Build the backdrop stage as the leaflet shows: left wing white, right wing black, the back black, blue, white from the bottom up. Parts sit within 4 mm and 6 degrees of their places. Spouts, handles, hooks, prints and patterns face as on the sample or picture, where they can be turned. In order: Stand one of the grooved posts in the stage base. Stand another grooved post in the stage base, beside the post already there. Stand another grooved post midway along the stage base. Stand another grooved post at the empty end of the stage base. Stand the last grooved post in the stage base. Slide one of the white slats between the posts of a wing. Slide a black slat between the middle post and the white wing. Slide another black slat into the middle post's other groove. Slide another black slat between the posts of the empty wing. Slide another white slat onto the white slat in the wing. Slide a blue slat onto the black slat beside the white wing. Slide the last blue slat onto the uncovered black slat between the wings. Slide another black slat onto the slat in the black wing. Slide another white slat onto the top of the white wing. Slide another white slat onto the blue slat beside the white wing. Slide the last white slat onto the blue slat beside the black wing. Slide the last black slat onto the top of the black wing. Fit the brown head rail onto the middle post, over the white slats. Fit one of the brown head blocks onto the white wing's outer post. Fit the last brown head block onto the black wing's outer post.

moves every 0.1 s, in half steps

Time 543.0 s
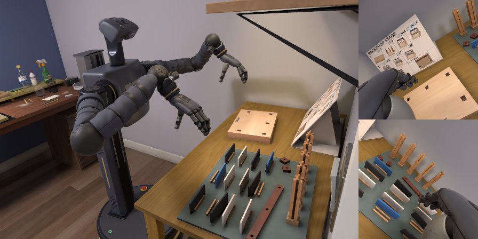C525 R504601453500600500592500460096t515488623i521606624m504606625r487607622l472604602e427582410 L562593560500600500408500539096t515512623i521394624m504394625r487393622l472396602e521585638

hold
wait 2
Re497496499 Le497496504
hold
Re495490498 Le494490507
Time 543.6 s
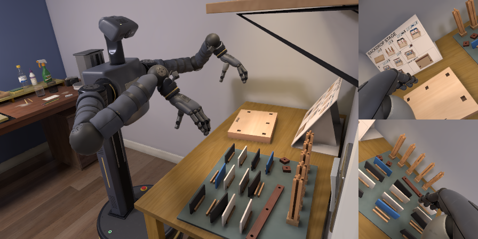C525 R504601453500600500592500460096t515488623i521606624m504606625r487607622l472604602e426581410 L562593560500600500408500540096t515512623i521394624m504394625r487393622l472396602e521584638

hold
R500502500e493486499 L500502500e494486507
Re493484499 Le493484510
Re491482500 Le492480511
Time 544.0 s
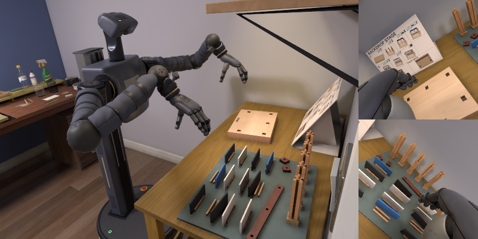C525 R504601453500600500592500460096t515488623i521606624m504606625r487607622l472604602e425578409 L562593560500600500408500539096t515512623i521394624m504394625r487393622l472396602e520581639

Re491484500 Le493480508
Re491480500 Le492476511
Re491478500 Le492476511
Re491478500 Le492476511
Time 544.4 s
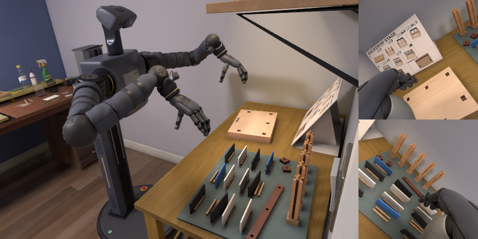C525 R504601453500600500592500461096t515488623i521606624m504606625r487607622l472604602e423574409 L562593560500600500408500539096t515512623i521394624m504394625r487393622l472396602e518576641

Re491476500 Le491474509
Re491476500 Le491472509
Re491476500 Le491472509
Re492476502 Le491474509
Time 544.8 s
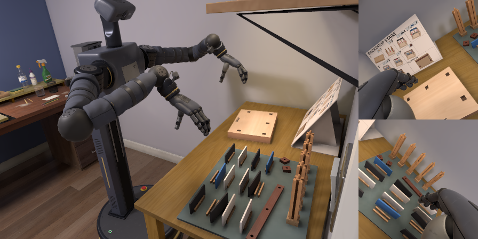C525 R504601453500600500592500460096t515488623i521606624m504606625r487607622l472604602e421569409 L562593560500600500408500540096t515512623i521394624m504394625r487393622l472396602e516570643

Re492474502 Le491472509
Re492474502 Le491470509
Re492474502 Le492470506
Re492472502 Le492468506
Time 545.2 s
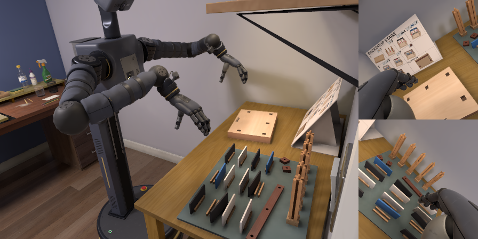C525 R504601453500600500592500460096t515488623i521606624m504606625r487607622l472604602e420563410 L562593560500600500408500539096t515512623i521394624m504394625r487393622l472396602e514564645

Re495470503 Le492466506
Re495472503 Le492468506
Re495474503 Le493470503
Re495474503 Le493470503
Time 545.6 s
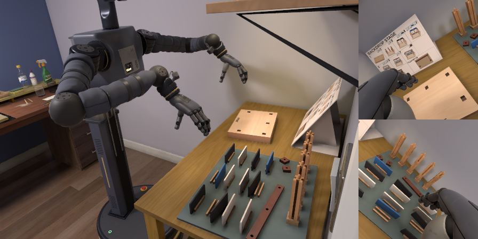C525 R504601453500600500592500460096t515488623i521606624m504606625r487607622l472604602e419557410 L562593560500600500408500540096t515512623i521394624m504394625r487393622l472396602e513557646

Re495472504 Le495468503
Re497472504 Le495468503
Re497474504 Le495470503
Re497474504 Le494472501
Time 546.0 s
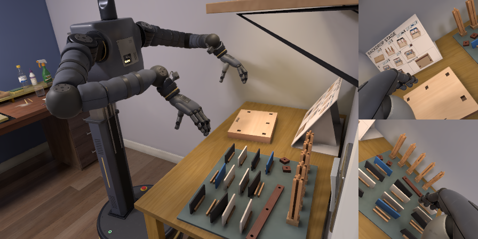C525 R504601453500600500592500460096t515488623i521606624m504606625r487607622l472604602e418551411 L562593560500600500408500539096t515512623i521394624m504394625r487393622l472396602e511550646

R500498500e497474504 L500498500e496472500
Re497478504 Le496476500
Re499482503 Le497480499
Re499484503 Le497484499
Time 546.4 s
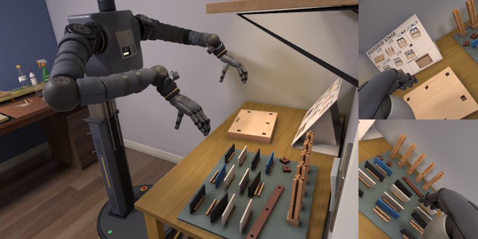C525 R504601453500600500592500460096t515488623i521606624m504606625r487607622l472604602e418546412 L562593560500600500408500540096t515512623i521394624m504394625r487393622l472396602e511545646

Re499486503 Le497486499
hold
Re499492503 Le500490500
R498498501
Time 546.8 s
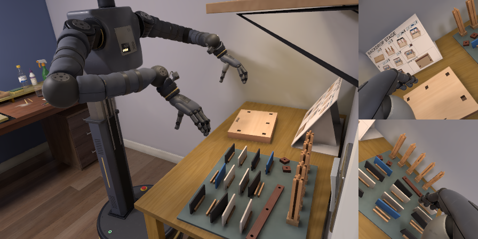C525 R504601453500600500592500460096t515488623i521606624m504606625r487607622l472604602e417544412 L562593560500600500408500539096t515512623i521394624m504394625r487393622l472396602e510542646

Re500492500 L500496500e500492500
Le500494500
hold
hold
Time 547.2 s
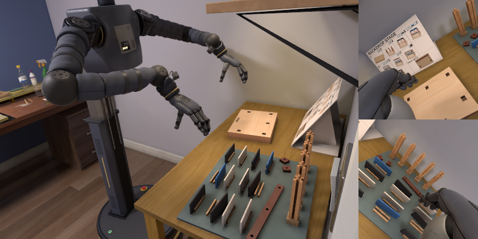C525 R504601453500600500592500460096t515488623i521606624m504606625r487607622l472604602e417543412 L562593560500600500408500540096t515512623i521394624m504394625r487393622l472396602e510541646

hold
hold
B500500498
B501500492
B502500482
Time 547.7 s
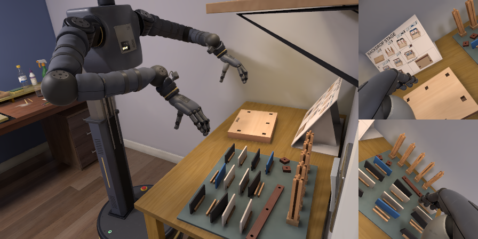C525 R503601452500600500592500460096t515488623i521606624m504606625r487607622l472604602e416543412 L562593559500600500408500540096t515512623i521394624m504394625r487393622l472396602e511541645

L499500498 B503500472
L500500496 B503500463
R498500496 B504500454
L498498496 B505500447
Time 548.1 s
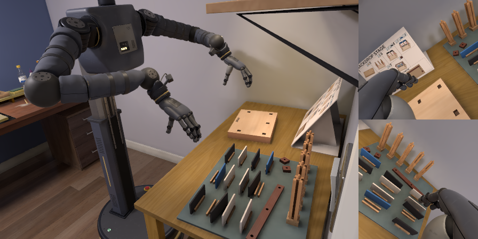C525 R493601443500600500587500450096t515488623i521606624m504606625r487607622l472604602e403543412 L564593542500600500413500550096t515512623i521394624m504394625r487393622l472396602e522541633

B506500440
R499500498 B507500435
B507500429
L499500498 B507499425
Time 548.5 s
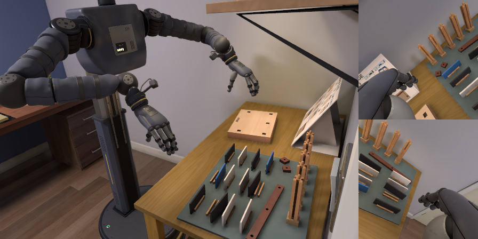C525 R474601428500600500575500434096t515488623i521606624m504606625r487607622l472604602e379543415 L562593512500600500424500566096t515512623i521394624m504394625r487393622l472396602e539541609

B508499421
B508499420
B508499419
R498500501 B508499419
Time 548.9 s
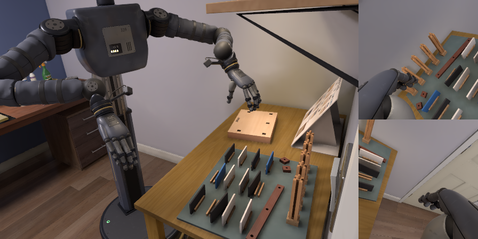C525 R446601415500600500557500418096t515488623i521606624m504606625r487607622l472604602e351543426 L551593475500600500442500582096t515512623i521394624m504394625r487393622l472396602e553541575

B508499420
B507499422
B507499426
B507499431
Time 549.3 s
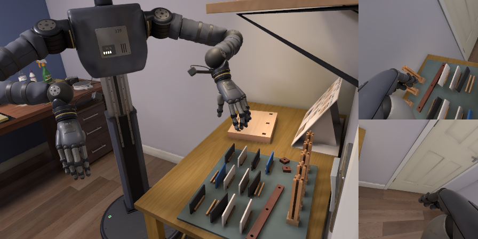C525 R416601409500600500537500407096t515488623i521606624m504606625r487607622l472604602e326543442 L533593443500600500463500593096t515512623i521394624m504394625r487393622l472396602e558541540

B507499437
B506500443
R503498501 B505500450
R503498501 B504500458
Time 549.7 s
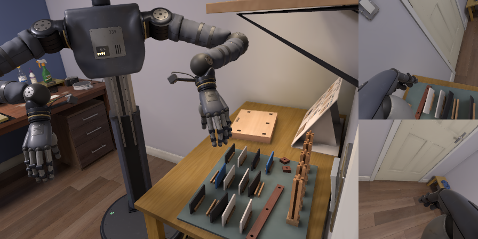C525 R394601409500600500520500402096t515488623i521606624m504606625r487607622l472604602e311543458 L515593422500600500480500598096t515512623i521394624m504394625r487393622l472396602e557541513

B503500466
L504498503 B502500475
B501500485
R504500500 L504500503 B500500494
